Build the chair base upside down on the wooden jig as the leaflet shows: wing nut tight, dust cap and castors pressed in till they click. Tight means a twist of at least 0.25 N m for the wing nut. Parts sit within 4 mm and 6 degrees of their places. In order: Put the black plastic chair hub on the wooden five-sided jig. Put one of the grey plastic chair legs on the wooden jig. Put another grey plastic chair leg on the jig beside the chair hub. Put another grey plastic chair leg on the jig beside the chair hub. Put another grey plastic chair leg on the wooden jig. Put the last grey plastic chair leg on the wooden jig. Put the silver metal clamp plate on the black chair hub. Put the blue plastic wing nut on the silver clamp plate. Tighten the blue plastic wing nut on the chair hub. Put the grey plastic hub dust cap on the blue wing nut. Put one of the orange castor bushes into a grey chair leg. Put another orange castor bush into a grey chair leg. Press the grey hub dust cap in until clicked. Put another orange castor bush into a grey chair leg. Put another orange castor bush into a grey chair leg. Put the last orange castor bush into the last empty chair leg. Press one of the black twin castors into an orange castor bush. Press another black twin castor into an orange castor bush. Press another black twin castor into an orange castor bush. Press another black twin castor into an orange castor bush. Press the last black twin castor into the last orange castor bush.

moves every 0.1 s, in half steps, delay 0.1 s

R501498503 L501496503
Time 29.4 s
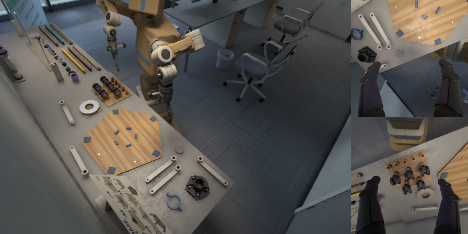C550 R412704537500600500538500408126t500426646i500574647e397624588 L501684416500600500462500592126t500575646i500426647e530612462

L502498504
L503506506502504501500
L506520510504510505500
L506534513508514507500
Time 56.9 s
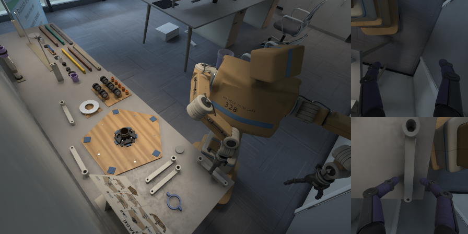C550 R578750368500600500572500570047t500468646i500531647e540652395 L674720331500600500590500457126t500575646i500426647e721640352

hold
hold
hold
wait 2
R498510503499500502500t500505500i500495500
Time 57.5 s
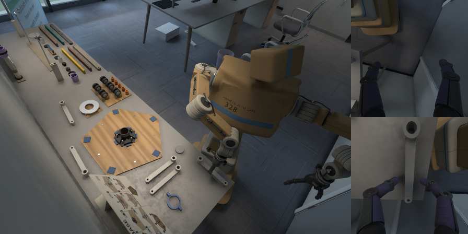C550 R578750368500600500572500570047t500468646i500531647e539652395 L674720331500600500590500457126t500575646i500426647e721640352

R497526505
R500536504t500505500i500495500
R499540502t500505500i500495500
R499536502t500505500i500495500
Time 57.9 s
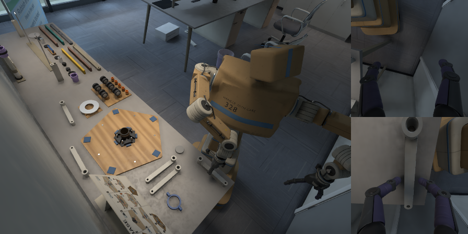C550 R577757369500600500572500570037t500473646i500526647e540656395 L674720331500600500590500457126t500575646i500426647e721640352

R498528503t500505500i500495500
R500514504t500505500i500495500
Rt500505500i500495500
Rt500505500i500495500
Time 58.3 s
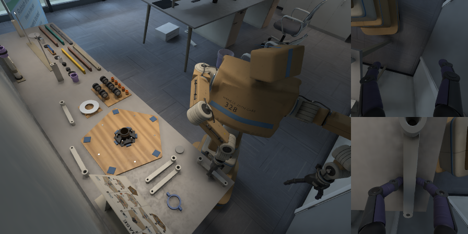C550 R577762369500600500572500570025t500479646i500521647e541661394 L674720331500600500590500457126t500575646i500426647e721640352

Rt500501500i500498500
Rt500514494i500479491
Rt500526486i500461478
R499494502t500535479i500452466
R499474502t500533480
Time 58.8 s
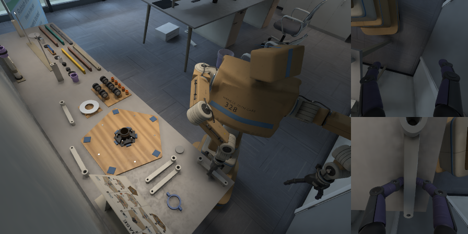C550 R577762369500600500572500570020t500482645i500518646e541661394 L674721331500600500590500457126t500575646i500426647e721640352

R495450504t500533481
R482420508i500452466
R464398514500502500500
R436398522500504500500
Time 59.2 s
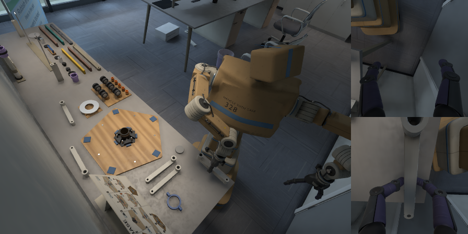C550 R575749369500600499572501569019t500483645i500519646e537654395 L674721331500600500590500457126t500575646i500426647e721640352

R413412533500504500500
R395424540502506501500e407442552
R386440544503506499500e404450564
R382454546503506499500
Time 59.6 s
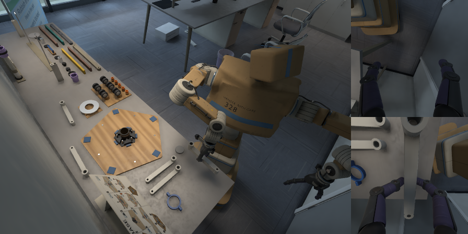C550 R558733375500600498574501567019t500483645i500519646e519639404 L674720331500600500590500457126t500575646i500426647e721640352

R380462550502506501500
R377470555502506501500
R379478556502508501500
R379482559502508501500
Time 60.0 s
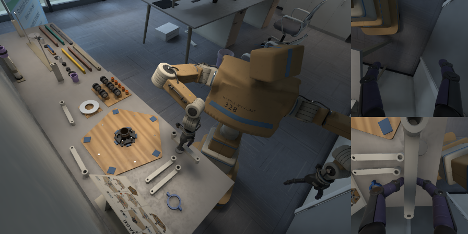C550 R529724387500600499578501563019t500483645i500519646e498634422 L674720331500600500590501457126t500575646i500426647e721640352

R378484561502506501500e444500599
R381490564502506501500e455504596
R381492567502508501500e462512596
R383494568501508503500
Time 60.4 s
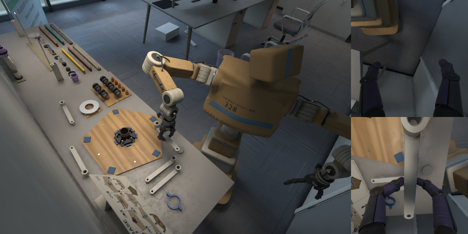C550 R503722400500600499581500559019t500483645i500519646e485634445 L674720331500600500590500457126t500575646i500426647e721640352

R382496570501506503500
R384498571501506503500
R386500575502508501500
R388504576502508501500e495520555
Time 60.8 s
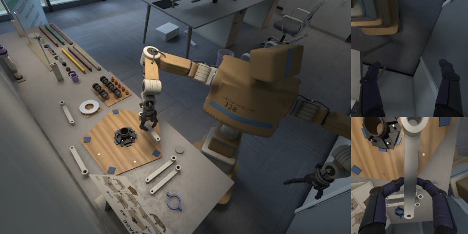C550 R478722415501600499584500555019t500483645i500519646e479640465 L674720331500600500590500457126t500575646i500426647e721640352

R390506577501506503500e500512544
R393510579500506504500e500514535
R395514580502508504500e500510519
R397520581502508504500e498514503
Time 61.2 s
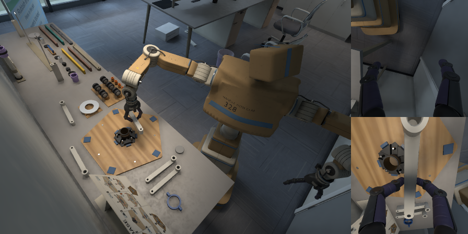C550 R454725432501600499586500550019t500483645i500519646e479645477 L674720331500600500590500457126t500575646i500426647e721640352

R399528580502506504500e495524492
R407540580502506504500e492530474
R414552575502506504500e490532454
R434560556e492544442
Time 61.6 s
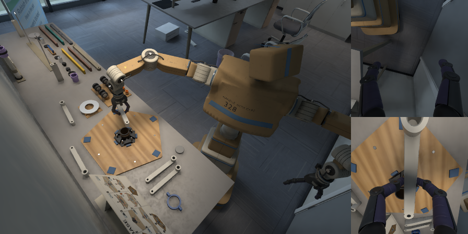C550 R433733449502600499589499546019t500483645i500519646e478650475 L674720331500600500590500457126t500575646i500426647e721640352

R453562540501502505500e495558446
R475552522
R489538510
R498520503
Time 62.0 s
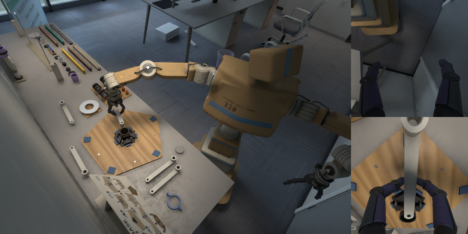C550 R424746456500600500590500544019t500483645i500519646e477660465 L674720331500600500590500457126t500575646i500426647e721640352

hold
hold
hold
R502496501
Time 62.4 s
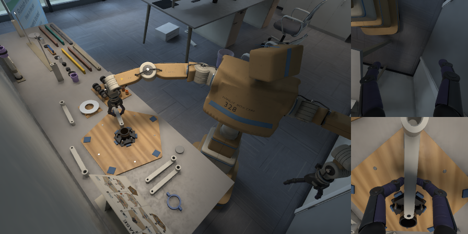C550 R424748457500600500590501545019t500483645i500519646e477662464 L674720331500600500590500457126t500575646i500426647e721640352

hold
hold
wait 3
R504494500
R507494500t500532482i500451465
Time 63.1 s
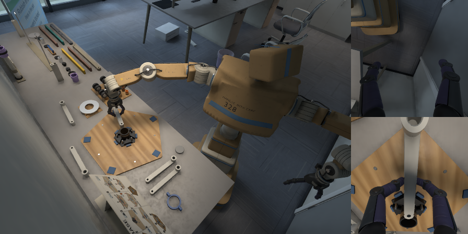C550 R424748457499600500590501545019t500483645i500519646e477662464 L674720331500600500590500457126t500575646i500426647e721640352

R507494500
hold
hold
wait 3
R506500501505502496500
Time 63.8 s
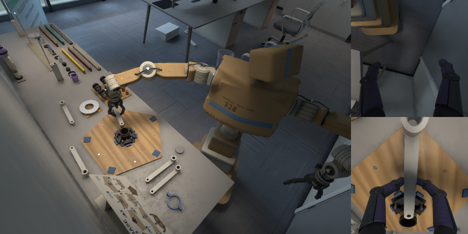C550 R424748456499600500590501545019t500483645i500519646e477662465 L674720331500600500590500457126t500575646i500426647e721640352

R505502499506502494500
R503502495505500496500
R504504498
R504510500 L503498502
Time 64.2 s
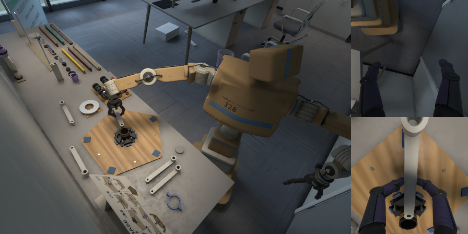C550 R424749456503600503590496544019t500483645i500519646e478665458 L674720331500600500590500457126t500575646i500426647e721640352

R505514503
R503516502
R503518502
R504518500
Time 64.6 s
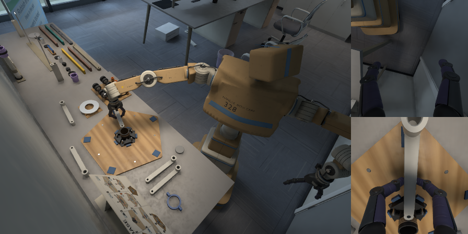C550 R425754456503600503590496544019t500483645i500519646e478668457 L674720331500600500590500457126t500575646i500426647e721640352

R503516502
R502512501
R502510501
hold
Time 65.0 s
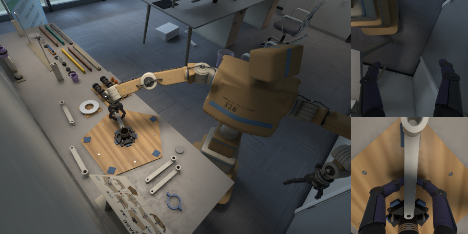C550 R425758456503600503590496544019t500483645i500519646e478671457 L674720331500600500590500457126t500575646i500426647e721640352

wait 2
Rt500524488i500460476
Rt500509497i500485495
Rt500499500i500501500
Rt500497500i500503500
Rt500495500i500504500
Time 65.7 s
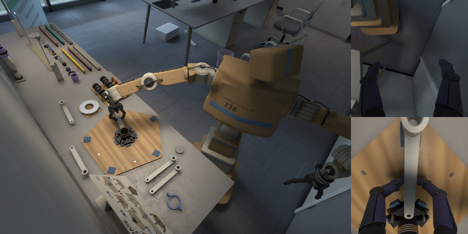C550 R425758456503600503590496544021t500482645i500520647e479672457 L674720331500600500590500457126t500575646i500426647e721640352

Rt500486501i500512500
Ri500512500
R504484500t500490501
R504464500t500495500
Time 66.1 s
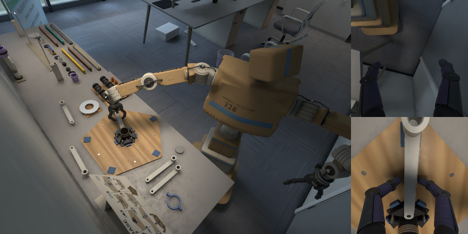C550 R424759456503600503590496544043t500471646i500529647e479672457 L674720331500600500590500457126t500575646i500426647e721640352

R506438494
R507410483499502502500
R514412469499506502500
R522438448500510500500
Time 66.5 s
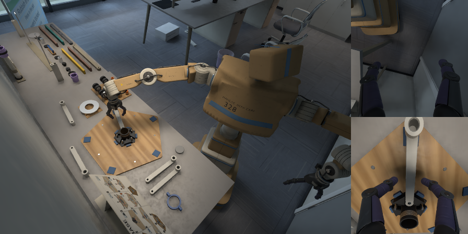C550 R424746454502600502590497543052t500466646i500534647e478663458 L674720331500600500590500457126t500575646i500426647e721640352

R520472442500510500500
R515504458498508499500
R510518478498504499500
hold
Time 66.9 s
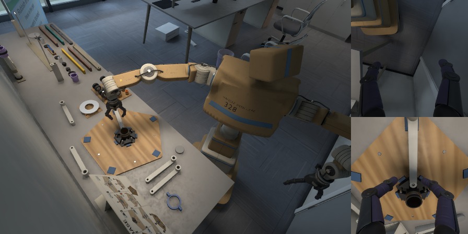C550 R427740443502600502593498537052t500466646i500534647e478659454 L674720331500600500590500457126t500575646i500426647e721640352

R504500500
hold
hold
B500499500
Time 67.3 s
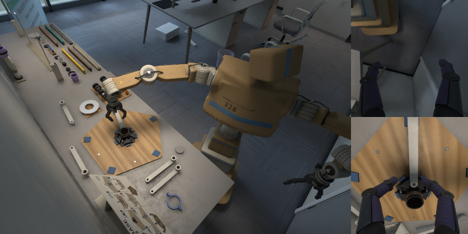C550 R428742442502600501593498537052t500466646i500534647e478659454 L674720331500600500590500457126t500575646i500426647e721640352

B498496502
B496491504
B493486505
B491481507
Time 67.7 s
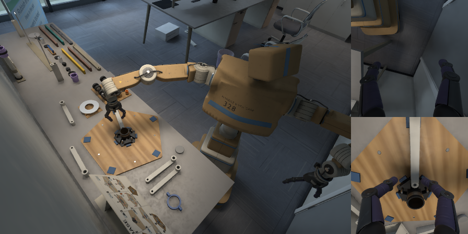C550 R426741443502600501593498538052t500466646i500534647e477659455 L673721333500600500590500457126t500575646i500426647e720640354

B488475510
B486471511
B485467512
B483462515
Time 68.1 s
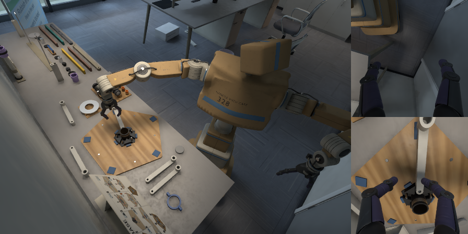C550 R418741447502600501592498540052t500466646i500534647e469659460 L668720345500600500592500460126t500575646i500426647e715640366

B481458517
B479455517
B478452518
B477450519
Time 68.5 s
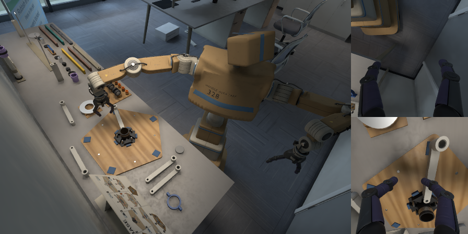C550 R404741453502600502589498545052t500466646i500534647e455659468 L660720364500600500594500465126t500575646i500426647e706640386

B476448520
B475446521
B474443522
B474443521
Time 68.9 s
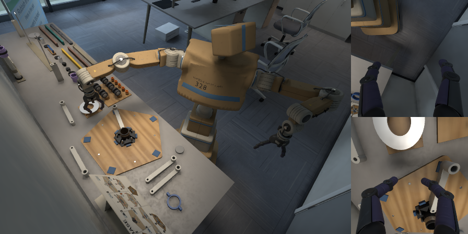C550 R387741459501600502586498551052t500466646i500534647e438660477 L648720386500600500596500471126t500575646i500426647e693640411

B474442522
B475444522
B475444521
B475445520
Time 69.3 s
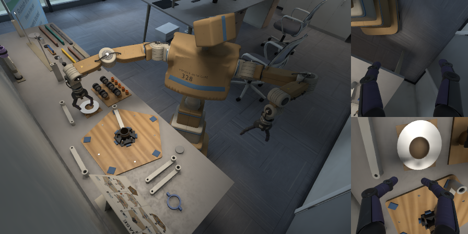C550 R368742465502600502583498556052t500466646i500534647e418660486 L633720410500600500597500477126t500575646i500426647e677640437

B476447520
B477449520
B478451519
B479454518
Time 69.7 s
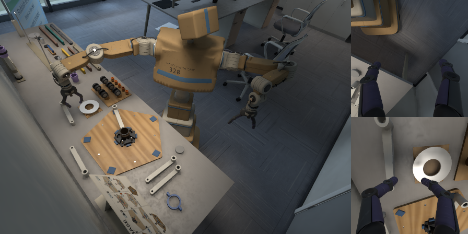C550 R351741469501600502579498561052t500466646i500534647e399660493 L618720430500600500599500483126t500575646i500426647e660640460

B481459516
B482462514
B484465513
B486470511
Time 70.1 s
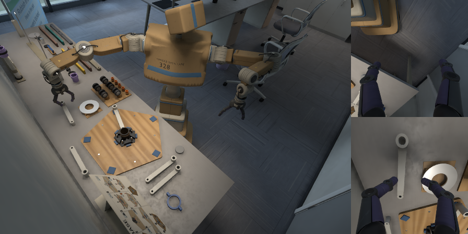C550 R339742471501600502576498565052t500466646i500534647e383659498 L607720444500600500599500488126t500575646i500426647e646640479

B488475510
B491480508
B493484506
B495489504
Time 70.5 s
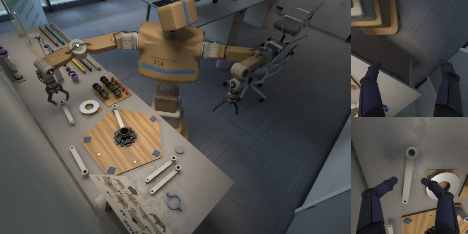C550 R329742472501600502574498567052t500466646i500534647e373659501 L599720454500600500600500491126t500575646i500426647e636640489

B497494502
hold
hold
hold
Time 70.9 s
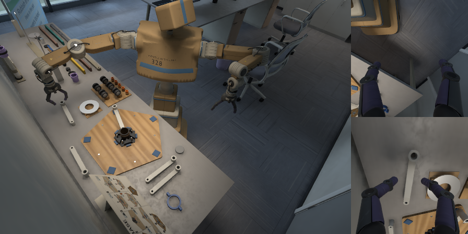C550 R327742473501600502574498567052t500466646i500534647e370659501 L597720456500600500600500491126t500575646i500426647e634640492

hold
R504498500
R519498488499504502500
R533502475499508502500
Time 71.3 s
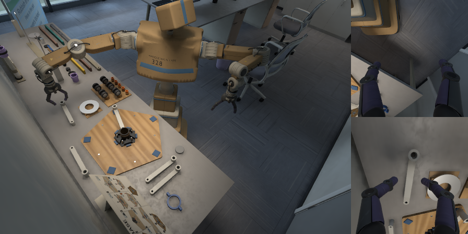C550 R328742472501600502574498567052t500466646i500534647e370660501 L597720456500600500600500491126t500575646i500426647e634640492

R541514466497510501500
R544530461497510501500
R531534474497508501500
R515530490
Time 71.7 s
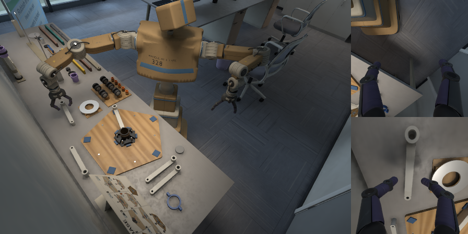C550 R336747464500600501579500562052t500466646i500534647e370660502 L597720456500600500600500492126t500575646i500426647e634640492

R505516499
hold
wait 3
R501498503
hold
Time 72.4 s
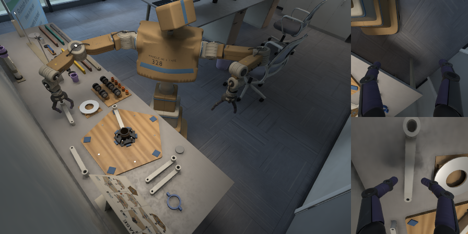C550 R337750463500600500579500561052t500466646i500534647e370663502 L597720456500600500600500492126t500575646i500426647e634640492

R502496504
R502496504
hold
hold
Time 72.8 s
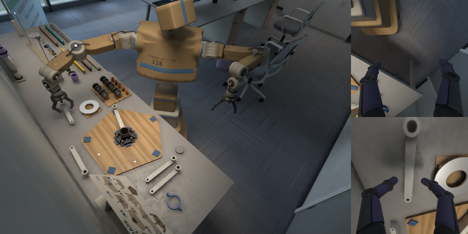C550 R337750463500600500579500561052t500466646i500534647e370663502 L597720456500600500600500492126t500575646i500426647e634640492

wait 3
R500504504500502500500t500505500i500495500
R498512508
R499514506i500495500
R500514504t500505500i500495500
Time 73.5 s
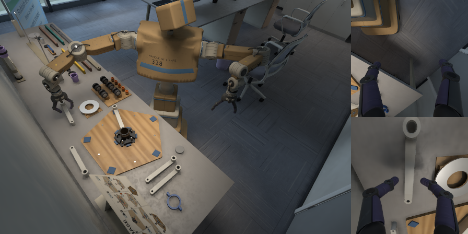C550 R336752464500600500580500560046t500469646i500531647e370664502 L597720456500600500600500491126t500575646i500426647e634640492

R501524503t500505500i500495500
R503536502t500505500i500495500
R503536502t500505500i500495500
R501528503t500505500i500495500
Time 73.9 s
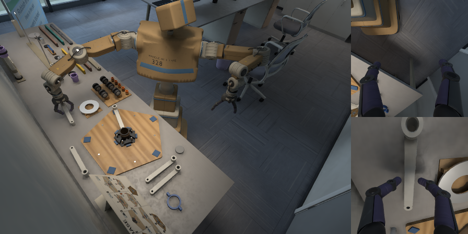C550 R336758464500600500580500560035t500474646i500526647e372668500 L597720456500600500600500491126t500575646i500426647e634640492

R501512503t500505500i500495500
Rt500505500i500495500
Rt500505500i500495500
Rt500501500i500499500
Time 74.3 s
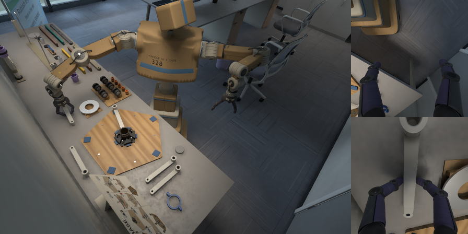C550 R336762464500600500580500560024t500480646i500520647e373671498 L597720456500600500600500491126t500575646i500426647e634640492

Rt500513495i500480492
Rt500526487i500462479
R502494504t500535479i500452466
R503476502
R506454501500498500500t500534480i500452467
R513428498500488500500
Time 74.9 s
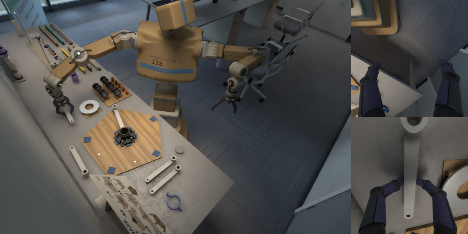C550 R336761464500600500580500560019t500483645i500518646e373670499 L597720455500600500600500492126t500575646i500426647e634640492

R522412494500474500500
R538424487500452500500
R551442481500434500500
R557464478501424498500
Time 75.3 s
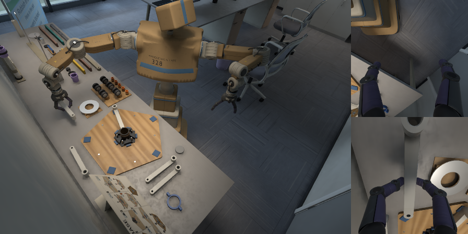C550 R340745462500600500565500576019t500483645i500518646e369659505 L597720456500600500600500492126t500575646i500426647e634640492

R558480476501420498500
R552496479500430500500
R542504483500444500500
R529510490499462497500
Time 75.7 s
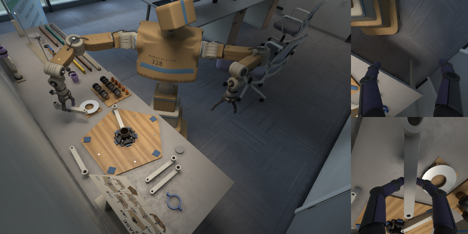C550 R352741456500600500514500599019t500483645i500518646e369655505 L597720455500600500600500491126t500575646i500426647e634640492

R519516495499476497500
R507510500
R503502502500498500500
hold
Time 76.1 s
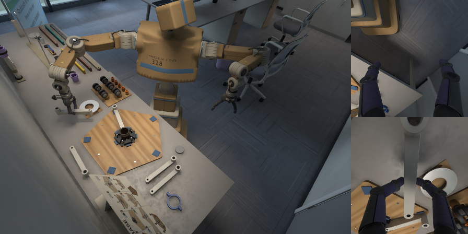C550 R356744454501600500493500600019t500483645i500518646e370656503 L597720456500600500600500491126t500575646i500426647e634640492

hold
B500500501
B504504511
B511511529
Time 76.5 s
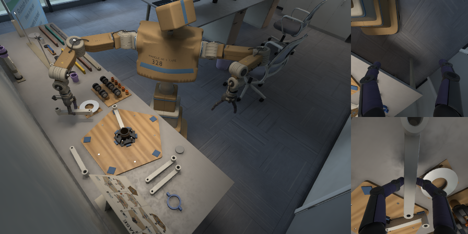C550 R357744454501600500493500600019t500483645i500518646e370656503 L598720456500600500600500492126t500575646i500426647e634640492

B517518544
B518520548
B517518544
B512513531
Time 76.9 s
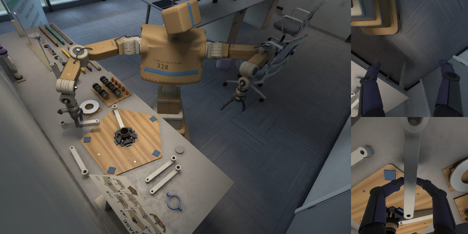C550 R377744427500600501480500598019t500483645i500518646e381656480 L615721461499600500600500505126t500575646i500426647e645641501

B506506515
B507506517
B514511531
B520515544
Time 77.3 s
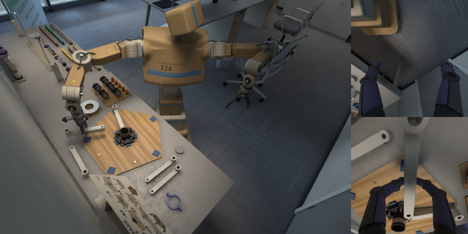C550 R386744416501600500474500597019t500483645i500518646e389656468 L622720466500600500599500512126t500575646i500426647e651640507

R510494494 B522517549
B518514542
B511509526
hold
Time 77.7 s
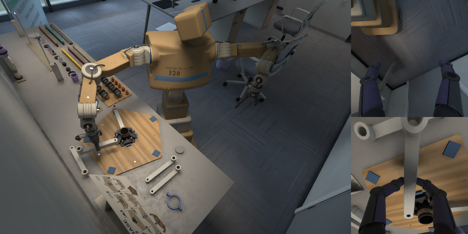C550 R410744393500600501462499593019t500483645i500518646e407656444 L638721471499600500597501524126t500575646i500426647e660640518

hold
hold
hold
hold
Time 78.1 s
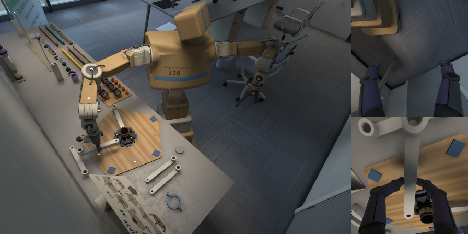C550 R412744391501600500461500592019t500483645i500518646e409656441 L639720473500600500597500525126t500575646i500426647e662640520

hold
hold
hold
hold
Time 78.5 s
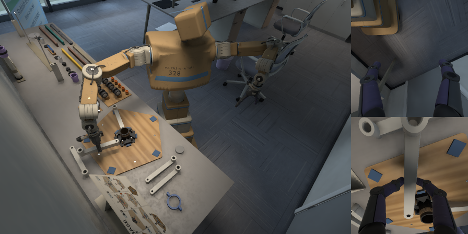C550 R412744391501600500461500592019t500483645i500518646e409656441 L639720473500600500597500525126t500575646i500426647e662640519

hold
R511484502500488500500
R523474500500472500500
R539478497500450500500
R551486496500432500500
